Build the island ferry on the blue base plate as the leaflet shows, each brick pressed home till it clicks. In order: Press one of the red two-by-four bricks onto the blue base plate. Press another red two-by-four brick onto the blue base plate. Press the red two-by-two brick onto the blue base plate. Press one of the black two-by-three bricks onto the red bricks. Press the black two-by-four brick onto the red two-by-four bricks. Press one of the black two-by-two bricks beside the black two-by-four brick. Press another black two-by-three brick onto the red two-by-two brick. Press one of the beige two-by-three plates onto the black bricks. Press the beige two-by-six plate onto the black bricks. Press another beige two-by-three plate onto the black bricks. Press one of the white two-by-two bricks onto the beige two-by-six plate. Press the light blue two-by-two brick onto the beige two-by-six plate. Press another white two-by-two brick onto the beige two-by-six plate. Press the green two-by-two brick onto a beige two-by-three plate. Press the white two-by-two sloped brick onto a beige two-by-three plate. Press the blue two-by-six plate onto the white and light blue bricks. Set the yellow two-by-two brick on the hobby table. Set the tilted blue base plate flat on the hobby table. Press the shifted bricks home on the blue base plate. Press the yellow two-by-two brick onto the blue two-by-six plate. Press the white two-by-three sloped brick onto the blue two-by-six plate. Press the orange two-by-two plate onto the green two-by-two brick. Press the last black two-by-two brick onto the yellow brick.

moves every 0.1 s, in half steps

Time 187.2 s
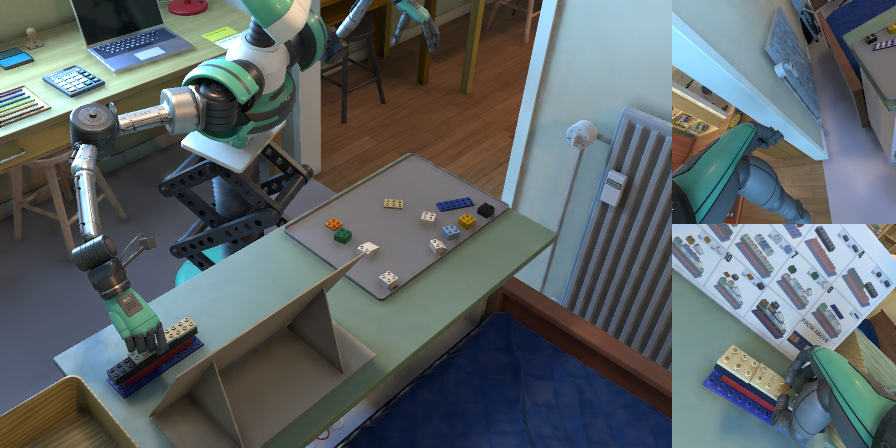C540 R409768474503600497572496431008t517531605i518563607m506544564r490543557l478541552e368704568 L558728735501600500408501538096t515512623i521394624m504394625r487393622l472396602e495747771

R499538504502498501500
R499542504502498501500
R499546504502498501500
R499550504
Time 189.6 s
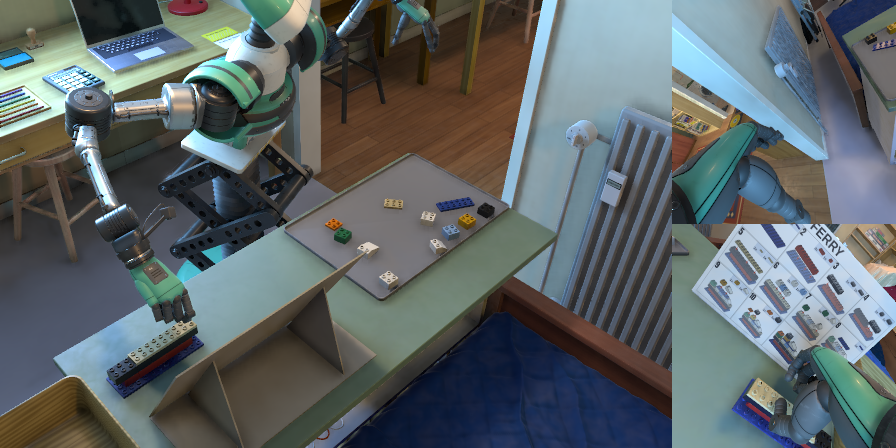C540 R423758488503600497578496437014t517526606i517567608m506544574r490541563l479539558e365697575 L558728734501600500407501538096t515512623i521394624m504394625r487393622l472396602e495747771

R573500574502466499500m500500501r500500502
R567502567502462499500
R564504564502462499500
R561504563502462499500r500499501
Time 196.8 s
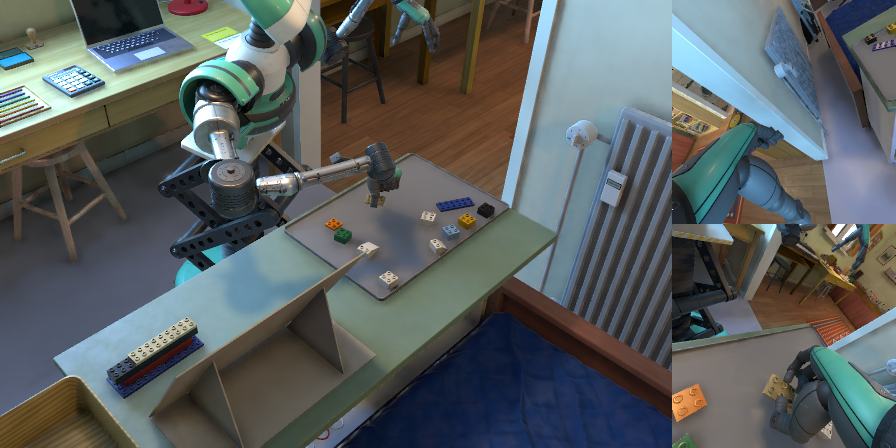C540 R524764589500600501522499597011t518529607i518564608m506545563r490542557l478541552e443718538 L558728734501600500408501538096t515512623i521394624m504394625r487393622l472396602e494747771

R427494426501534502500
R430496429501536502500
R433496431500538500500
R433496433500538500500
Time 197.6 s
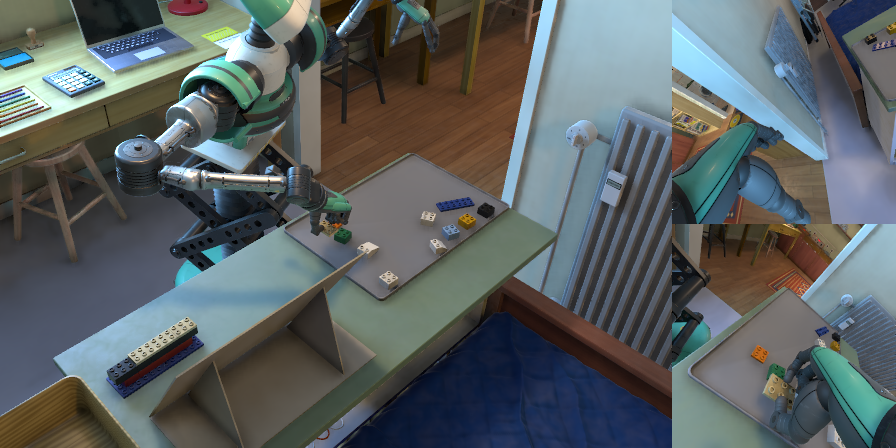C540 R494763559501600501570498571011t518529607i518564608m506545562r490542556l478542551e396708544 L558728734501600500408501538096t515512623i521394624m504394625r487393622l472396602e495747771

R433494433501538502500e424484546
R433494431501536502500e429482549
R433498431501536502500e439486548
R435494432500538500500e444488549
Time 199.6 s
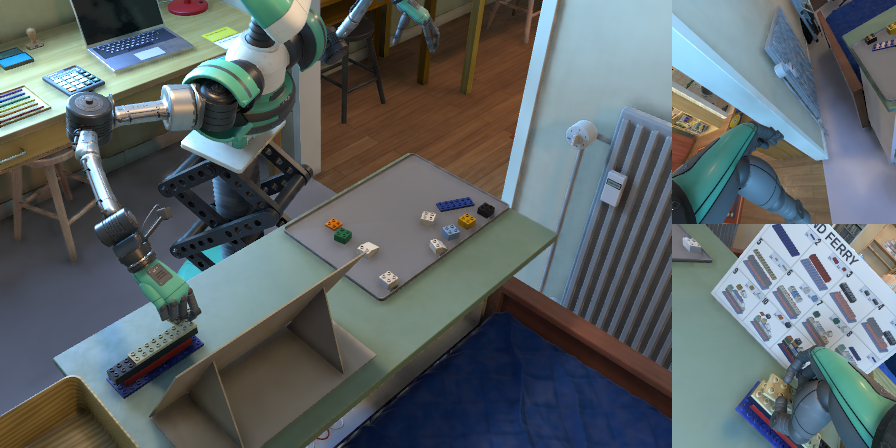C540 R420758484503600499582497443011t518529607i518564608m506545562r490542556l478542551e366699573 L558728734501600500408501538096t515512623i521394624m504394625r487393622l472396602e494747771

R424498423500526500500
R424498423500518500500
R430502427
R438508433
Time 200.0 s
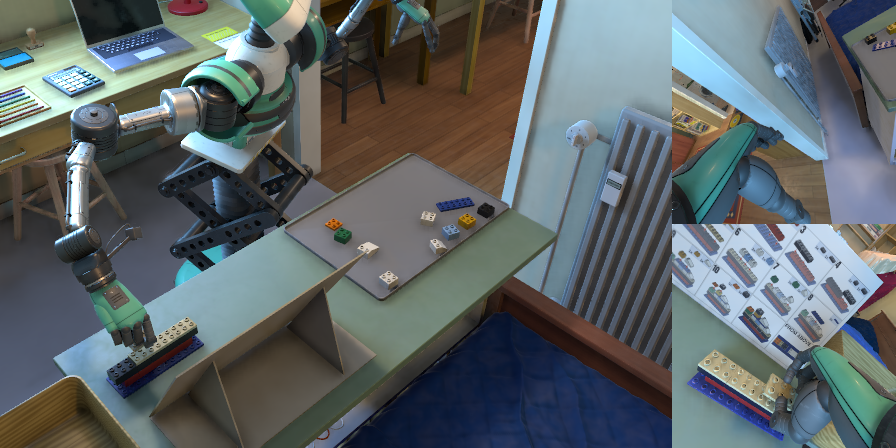C540 R404758468503600499573497432011t518529607i518564608m506545562r490542556l478542551e371703565 L558728734501600500408501538096t515512623i521394624m504394625r487393622l472396602e494747771

R451516448
R466524464499500502500
R484524482
R494522495
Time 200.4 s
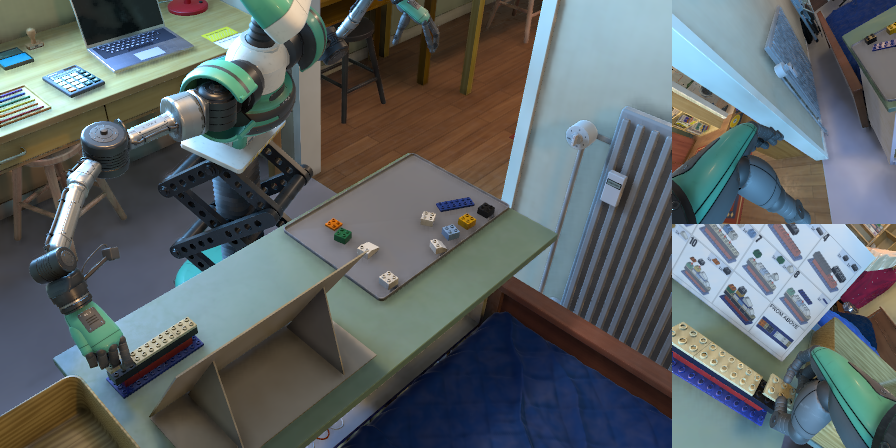C540 R396763460503600499573497432011t518529607i518564608m506545562r490542556l478542551e377708557 L558728734501600500408501538096t515512623i521394624m504394625r487393622l472396602e494747771

R498514501
hold
hold
hold
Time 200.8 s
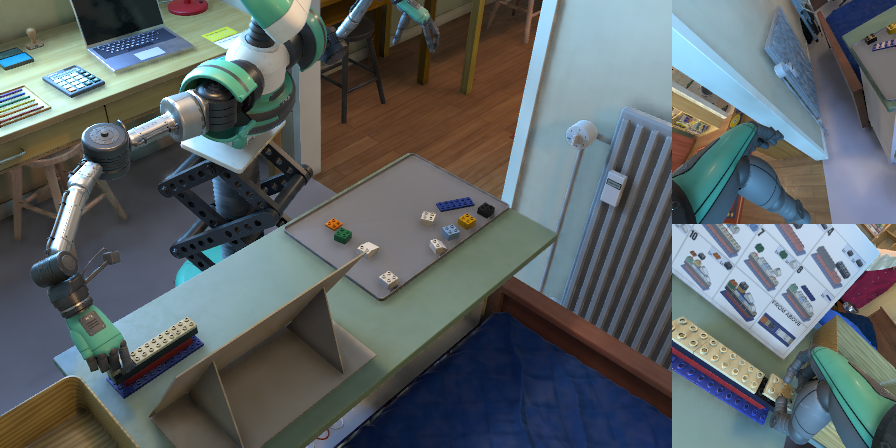C540 R396765460503600499573497432011t518529607i518564608m506545562r490542556l478542551e377708557 L558728734501600500408501538096t515512623i521394624m504394625r487393622l472396602e494747771

R504506505500502500500
R505512509502504499500
R502510508
R503506503
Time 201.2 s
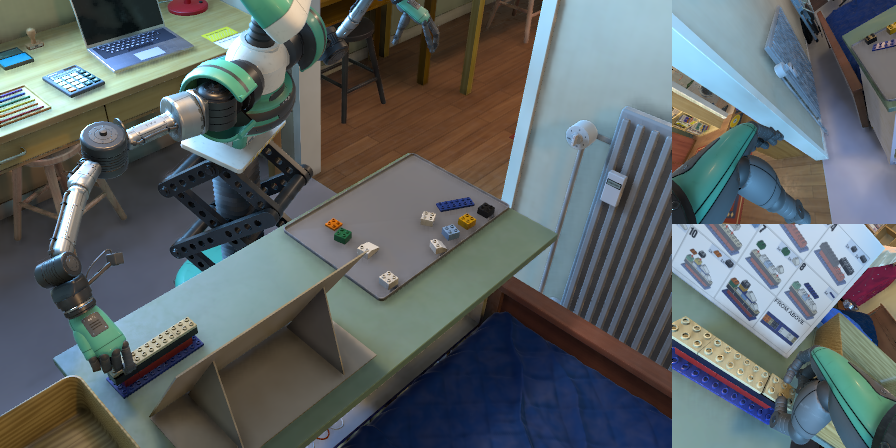C540 R397767461503600500572498430011t518529607i518564608m506545562r490542556l478542551e376708558 L558728734501600500408501538096t515512623i521394624m504394625r487393622l472396602e494747771

R502506501
R500506500
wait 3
R500506500
R501510502
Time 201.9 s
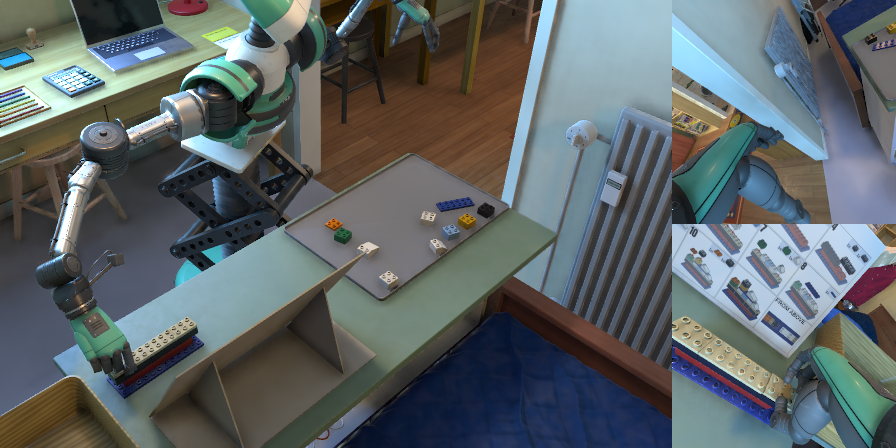C540 R397767461503600499572497430011t518529606i518564608m506545562r490542556l478542551e376709558 L558728734501600500408501538096t515512623i521394624m504394625r487393622l472396602e494747771

R499514502500500500500
R499518502
R499522502500498500500
R499524502500498500500
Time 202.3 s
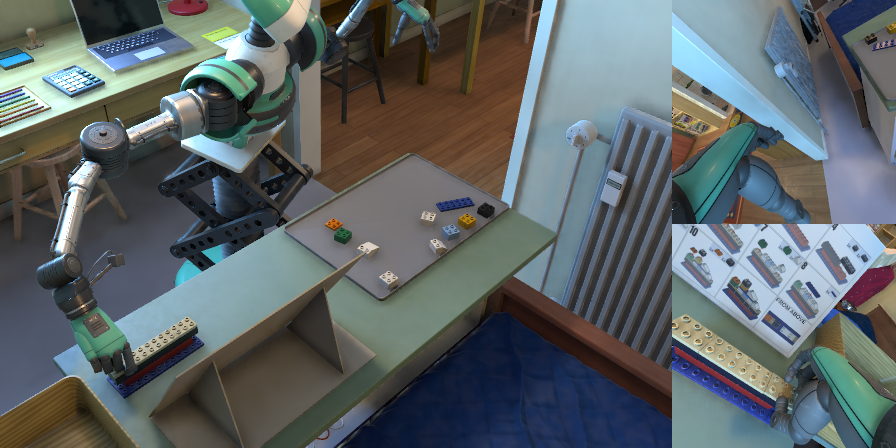C540 R397768462504600498572496430011t517529606i518565607m506545562r490542556l478542551e376709559 L558728735501600500408501538096t515512623i521394624m504394625r487393622l472396602e494747771

R497526503500500500500t501503499r500501500
R497528503
R497532503
R499534502502498501500
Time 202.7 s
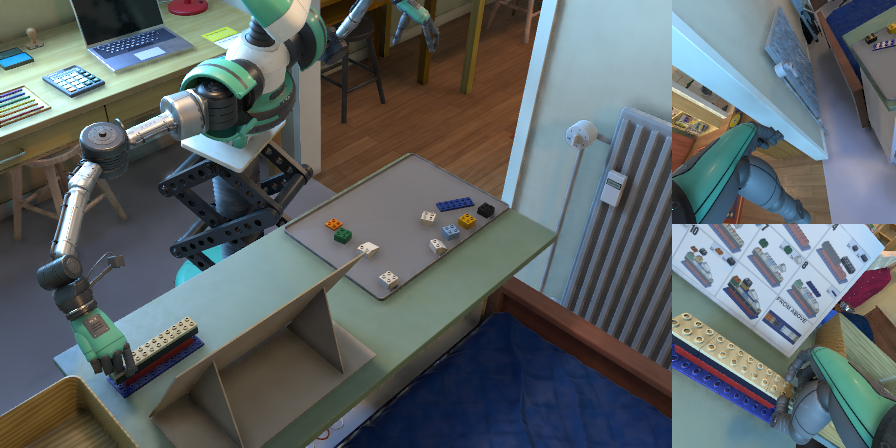C540 R397769462505600497571494430011t517530604i518566606m506545562r490543556l478542551e375710559 L558728735501600500408501538096t515512623i521394624m504394625r487393622l472396602e494747771

R499504496502498501500
hold
Rt501504499
hold
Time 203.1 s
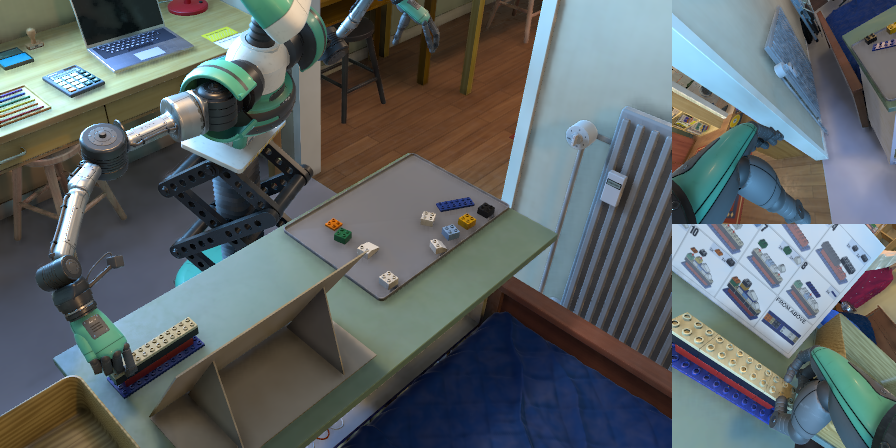C540 R397769461505600498572495430011t518529606i518565607m506545562r490543556l478542551e375710559 L558728734501600500408501538096t515512623i521394624m504394625r487393622l472396602e494747771

hold
hold
R499504502t500502499i500497499
R499500502t499500500i500499500
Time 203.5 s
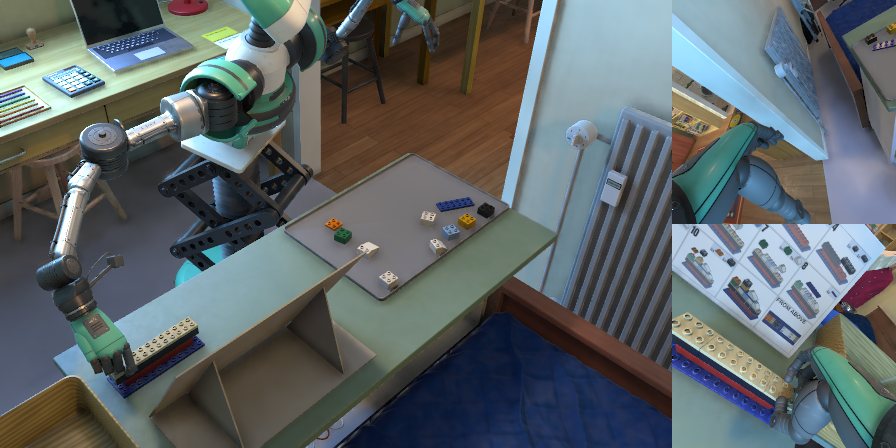C540 R397769461505600498572495431011t518529606i518565607m506545562r490543556l478542551e375710559 L558728734501600500408501538096t515512623i521394624m504394625r487393622l472396602e494747771

Rt500499500i500501500
R498500501t500498500i500502500
R498498501t500497501i500503500
R500494500t500496500i500503500
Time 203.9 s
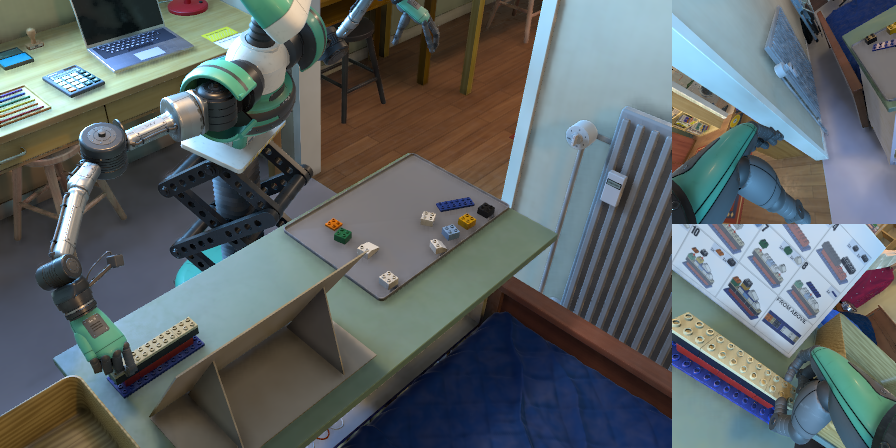C540 R397768462504600498572496431015t517527606i518567608m506545562r490543556l478542551e375710559 L558728734501600500408501538096t515512623i521394624m504394625r487393622l472396602e494747771

R500480500i500503500m500499502r500499501l500499501
R500466500m500499505r500500503
R500462500i499501500m500499506r500499504l501498505
R500466500m500500506r500497505l500499503
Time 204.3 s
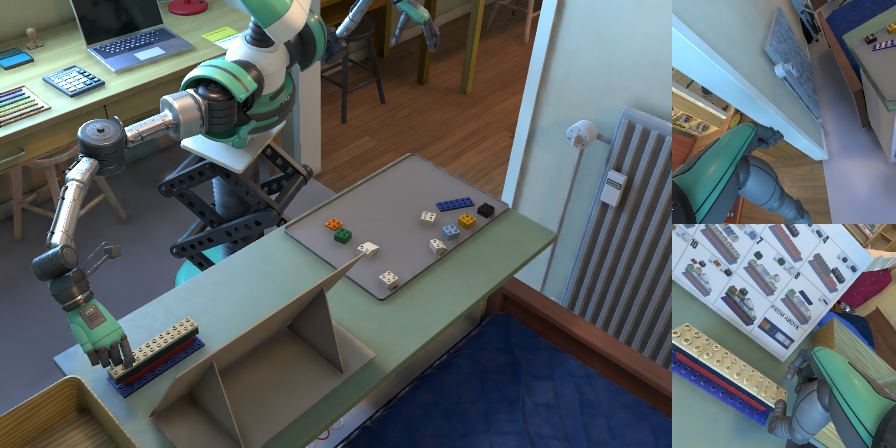C540 R397762461504600498572495430018t517524606i517570608m506544568r490542559l478540554e375707560 L558728734501600500408501538096t515512623i521394624m504394625r487393622l472396602e494747771

R502480499m500500506r500498506l501498506
Rm500500505
Rm500499504r500501503l501499504
R500500500r500500502
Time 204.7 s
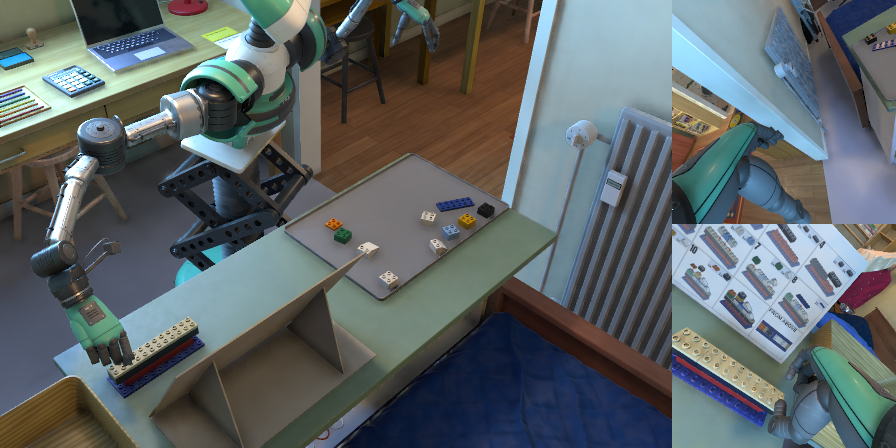C540 R397760461504600498572496431017t517524606i517569607m506543574r490541565l479539559e375707560 L558728734501600500408501538096t515512623i521394624m504394625r487393622l472396602e494747771

hold
Rt500498504i500504506m500500504
Rt500489514i501515515m499505523
Rt501476518i502527517m498528544
Rt498468513i504530510m498552545
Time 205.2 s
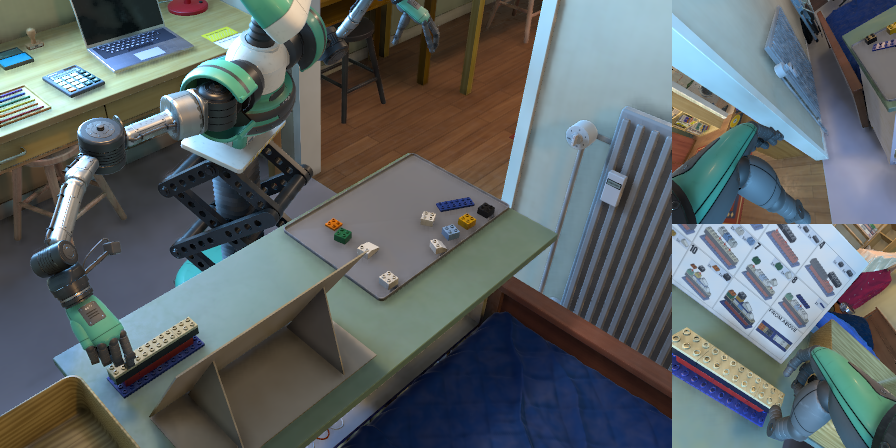C540 R397760461504600498572496431038t518514619i517585622m505548598r490540566l479539559e375707560 L558728734501600500408501538096t515512623i521394624m504394625r487393622l472396602e494747771

Rt499474504i505518503m498552528
Rt498487499i505508499m503539508
Rt499495498i503503499m502519500
Rt499498499i502502499
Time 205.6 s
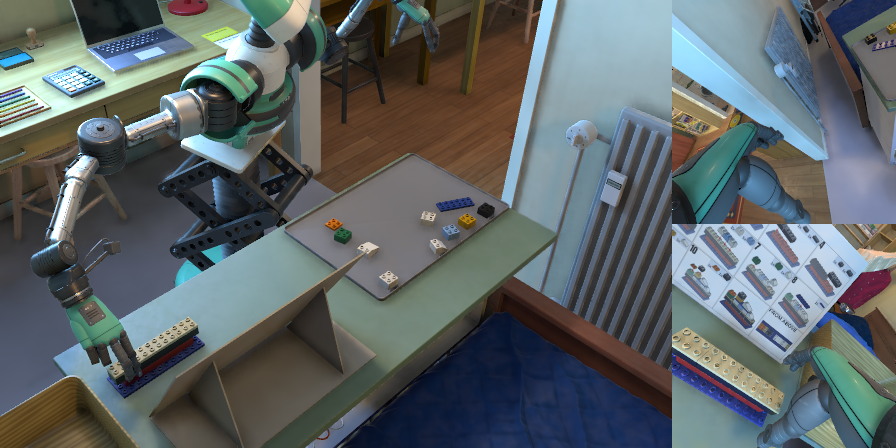C540 R397760461504600498572496431096t516489623i523604625m506603625r490540566l479539559e375707560 L558728734501600500408501538096t515512623i521394624m504394625r487393622l472396602e494747771

Rm501503500
Rt499499500
hold
R503494503t499512502i500490501m500494500
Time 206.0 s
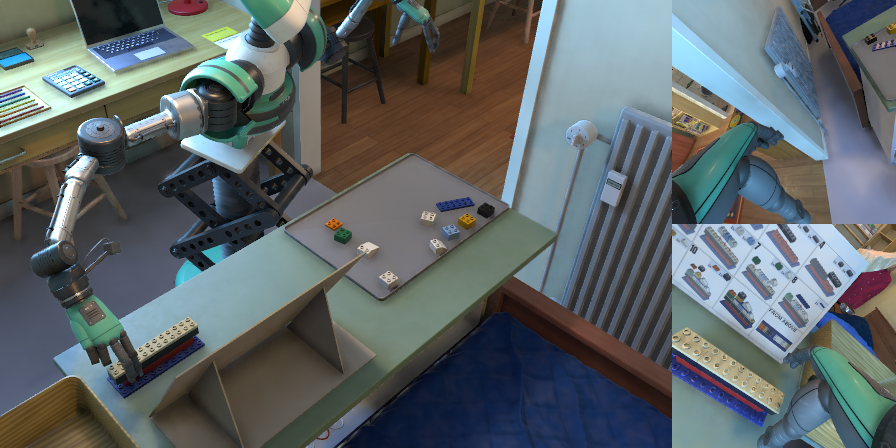C540 R397760462504600498572496431096t515487623i524605624m506606625r490540566l479539559e375707560 L558728734501600500408501538096t515512623i521394624m504394625r487393622l472396602e494747771

R511484509t500517502i500485502m500489500
R528482523t500516501i500485501m500488500
R550488539t500511500i500488500m500488500
R567494555t500510500i500489500m500488500
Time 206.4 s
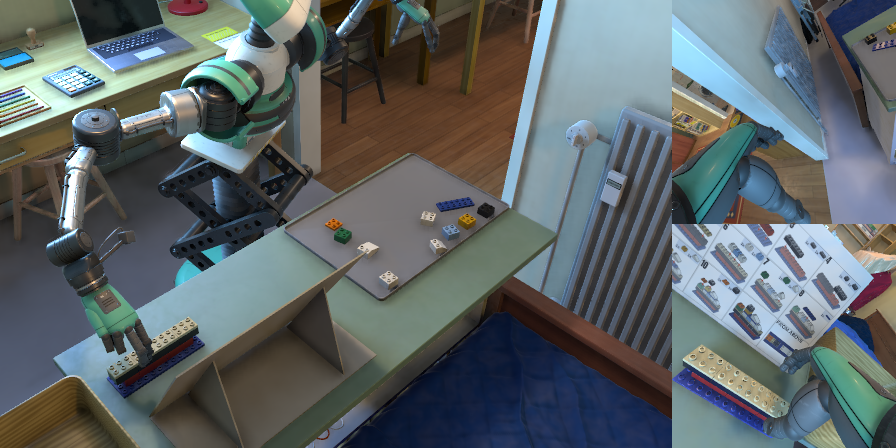C540 R405757468504600498572496430068t515506625i524587625m506592625r490540566l479539559e371704564 L558728734501600500408501538096t515512623i521394624m504394625r487393622l472396602e494747771

R578498564500498500500t500513500i500489500m500488500
R585502566500496500500t500511500i500490500m500488500
R586504568502494499500t500503500i500495500m500489500e491466524
R586504568502492499500t500502500i500496500m500495500
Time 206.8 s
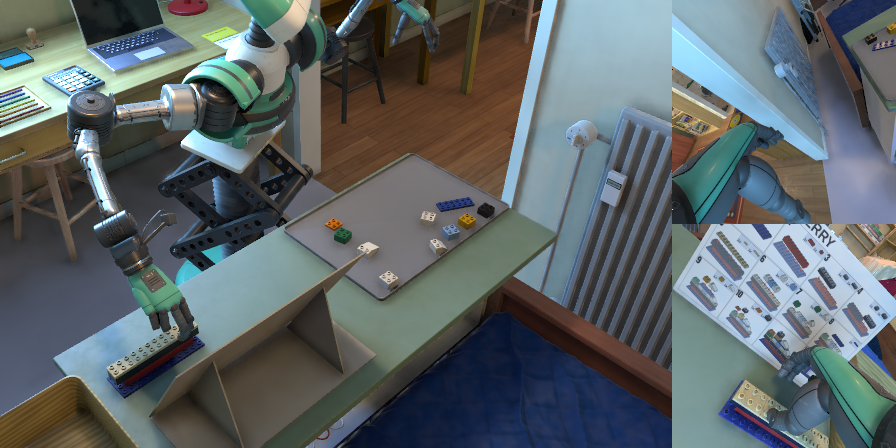C540 R423758482504600498574496433045t515516625i524576626m506577625r490540566l479539559e367697571 L558728734501600500407501538096t515512623i521394624m504394625r487393622l472396602e494747771

R585504566502492499500t500499500i500499500m500499500
R585504566502492499500t500505499i500496499m500499499r500500499l500500499
R585504566500490500500t500501500i500499500m500498500r500500501l500500501
R586504568500490500500t500503500i500498500m500498500r499500500l500500501
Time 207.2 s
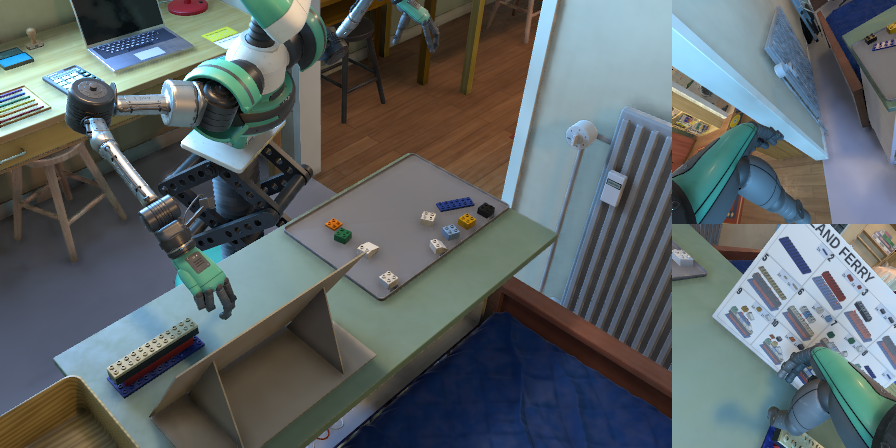C540 R442758496503600498578497438041t515519624i524574625m506576625r490540566l479539559e368690573 L558728734501600500408501538096t515512623i521394624m504394625r487393622l472396602e494747771

R586504568502492499500t500500501i500501500r500500501l500500501
R585504566502492499500t500501500i500501500
R585504566501490502500
R585504566501490502500t500500499
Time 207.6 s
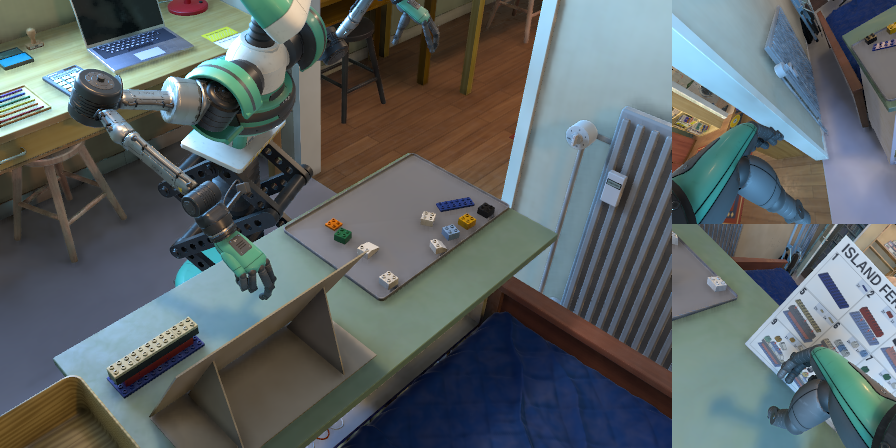C540 R460759511502600499582498443040t515519625i524575625m506575625r490540566l479539560e373683570 L558728734501600500408501538096t515512623i521394624m504394625r487393622l472396602e494747771

R585504566502492499500
R585504566502492499500 L500500500
R586504568500490500500
R583504567500490500500
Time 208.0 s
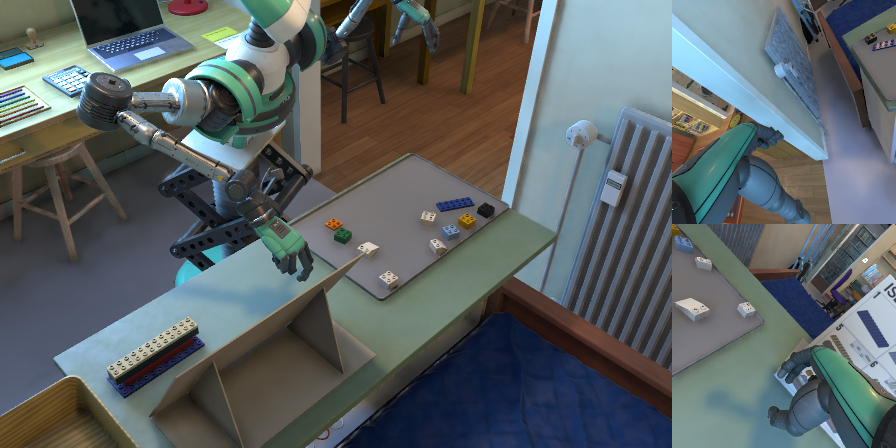C540 R479760525501600499586498449041t515519624i524575625m506575625r490540566l479539560e381681562 L558728734501600500408501538096t515512623i521394624m504394625r487393622l472396602e494747771

R585502566500492500500
R585502566500492500500
R585504566500492500500
R585504566500492500500
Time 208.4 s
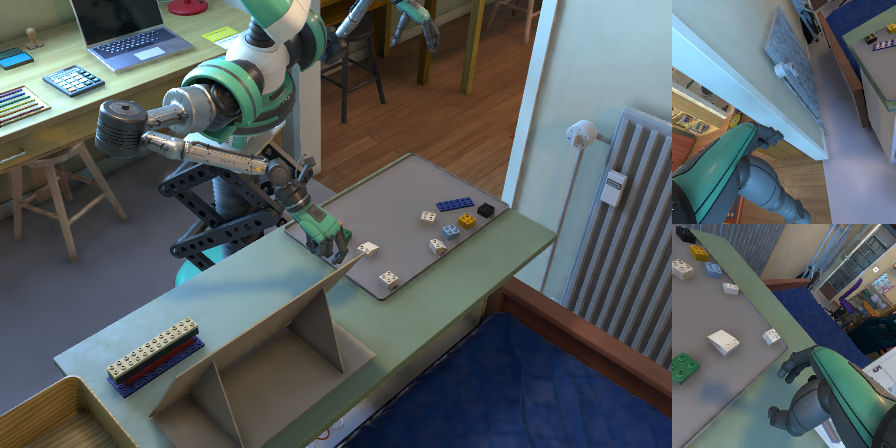C540 R497761539501600499589499454041t515519624i524575625m506575625r490540566l479539560e390690550 L558728734501600500408501538096t515512623i521394624m504394625r487393622l472396602e494747771

R586504568500492500500
R585504566500490500500
R585504566500490500500
R586504568500492500500
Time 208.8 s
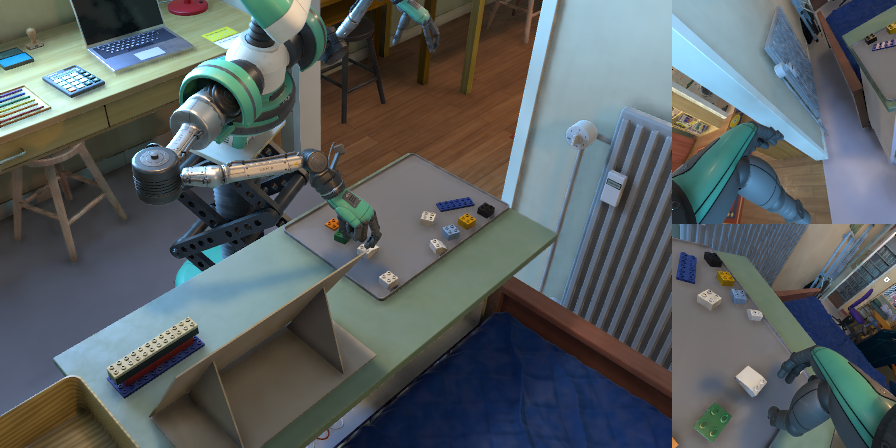C540 R515762554500600500592500460041t515519624i524575625m506575625r490540566l479539560e408711540 L558728734501600500408501538096t515512623i521394624m504394625r487393622l472396602e494747771

R586502568500492500500e610604489
R586504568500490500500
R586504570500492500500
R584504570500494500500
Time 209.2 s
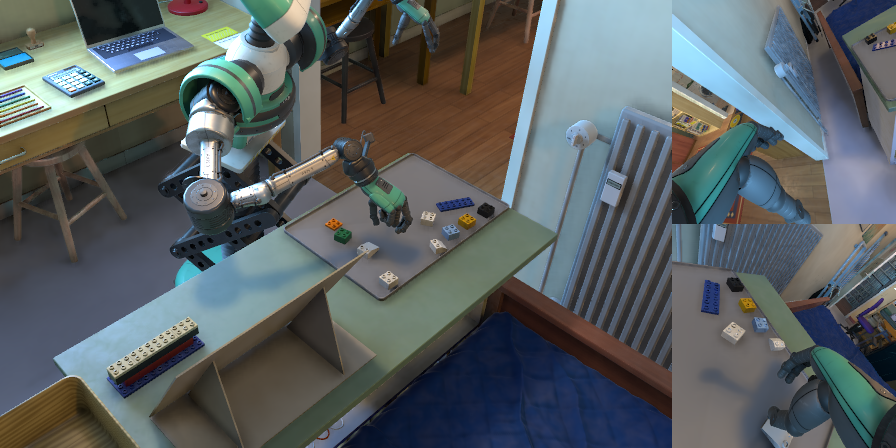C540 R534763568499600500594501465041t515519624i524575625m506575625r490540566l479539560e432731540 L558728734501600500408501538096t515512623i521394624m504394625r487393622l472396602e494747771

R584502569499494498500
R581504565
R575504561e589518538
R564502552e575508533
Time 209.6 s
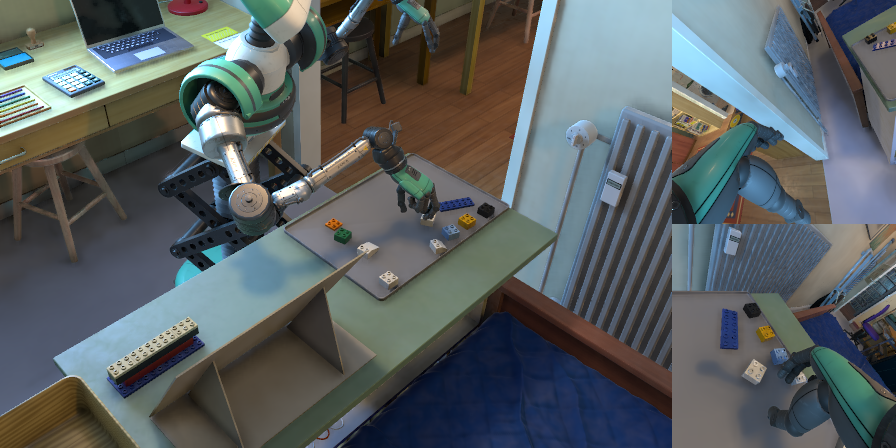C540 R551763582500600500595500467041t515519624i524575625m506575625r490540566l479539560e454739547 L558728734501600500408501538096t515512623i521394624m504394625r487393622l472396602e494747771

R552500541
R538502530
R525500522
R514500512500500500500
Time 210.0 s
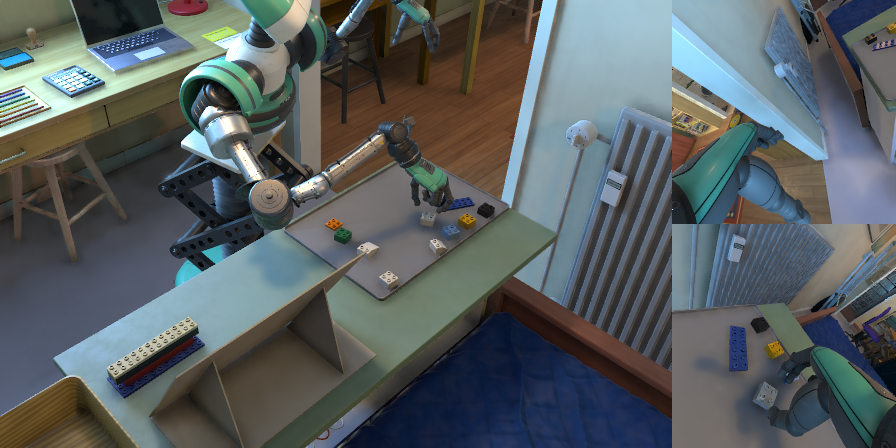C540 R559764588500600500595500467041t515519624i524575625m506575625r490540566l479539560e464739553 L558728734501600500408501538096t515512623i521394624m504394625r487393622l472396602e494747771

hold
R500500500
hold
hold
R500514500
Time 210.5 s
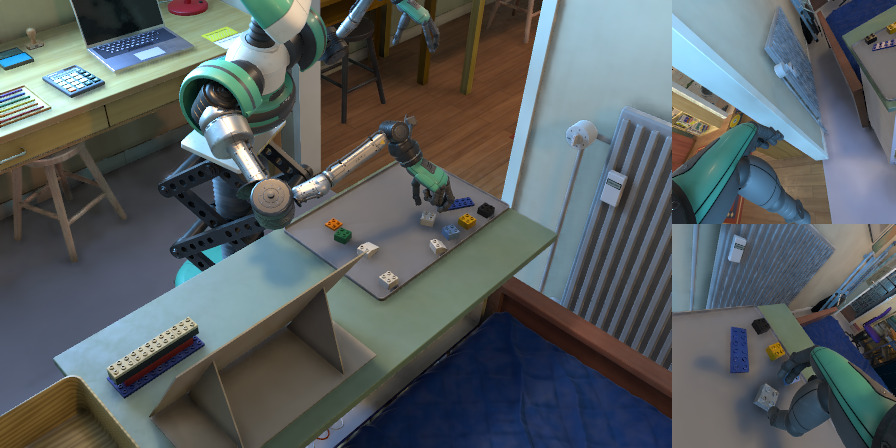C540 R559764588500600500595500467041t515519624i524575625m506575625r490540566l479539560e465740553 L558728734501600500408501538096t515512623i521394624m504394625r487393622l472396602e494747771

R502528501
R502536501
R502536501
R500528500
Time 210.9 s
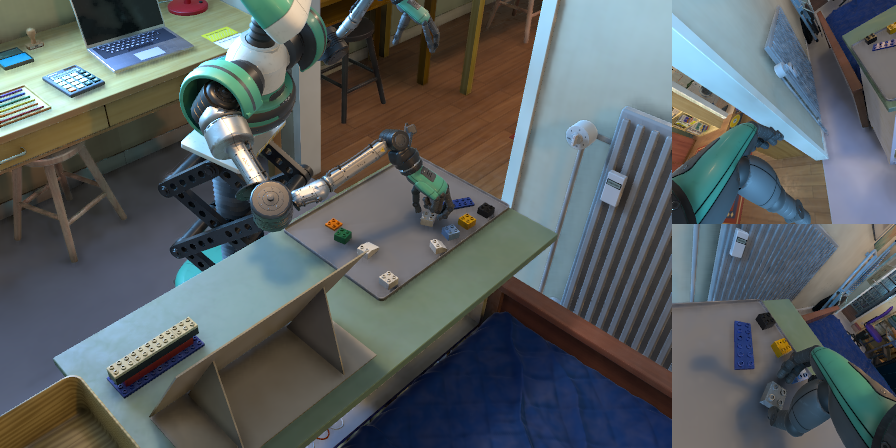C540 R559771588500600500595500467041t515519624i524575625m506575625r490540566l479539560e464742554 L558728734501600500408501538096t515512623i521394624m504394625r487393622l472396602e494747771

R500518500t500502500i500497500m500497500
R500510500t500504500i500495500m500495500
Rm500495500
Rt500504500i500495500m500495500
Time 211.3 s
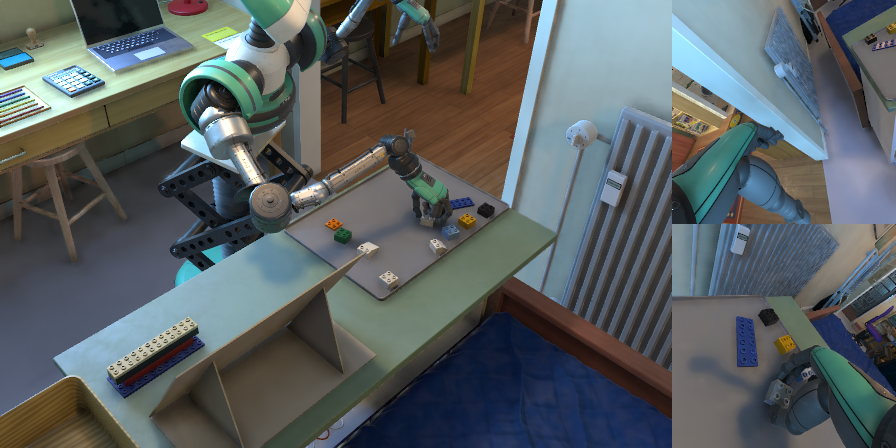C540 R560774588500600500595500467034t515522624i524571625m506571625r490540566l479539560e463743554 L558728734501600500408501538096t515512623i521394624m504394625r487393622l472396602e494747771

R500500500t500503500i500495500m500495500
Rt500503500i500495500m500495500
Rt500498500i500499500m500498500
Rt501511498i499495499m500495498r500500499l500500499
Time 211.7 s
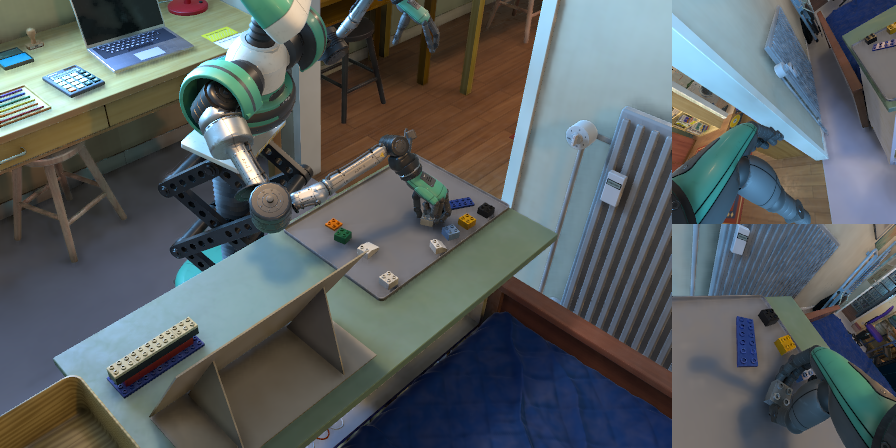C540 R560774588500600500595500467029t515522624i524567626m506567626r490540566l479539560e463743554 L558728734501600500408501538096t515512623i521394624m504394625r487393622l472396602e494747771

Rt502525493i498489497m499490496r500500497l501500497
R498496501t503535488i498485495m499486494
R498482501t503532488r500500497
R497464497t503533488i498482494m500483493r500500497l501500497
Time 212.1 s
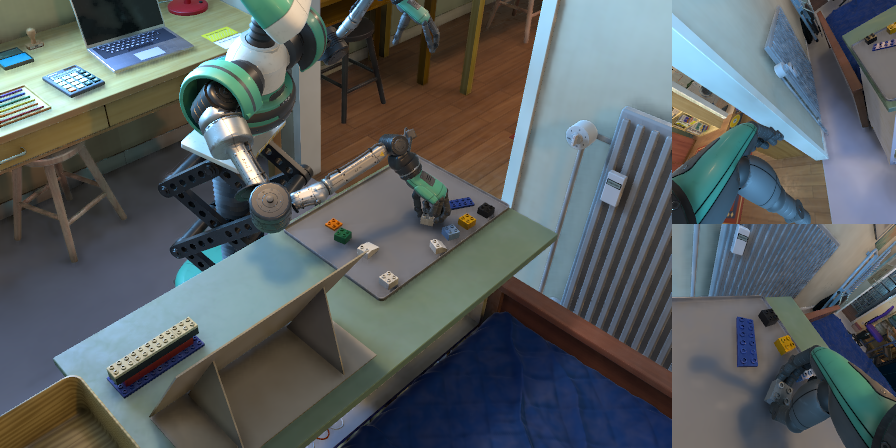C540 R559772588500600500595500467026t515526624i523566625m506566625r490540563l479539557e463743554 L558728734501600500408501538096t515512623i521394624m504394625r487393622l472396602e494747771

R480448483t503532488
R458442467500502500500r500500497
R435454451r500500497l500500498e441474457
R419470439500504500500e416472452
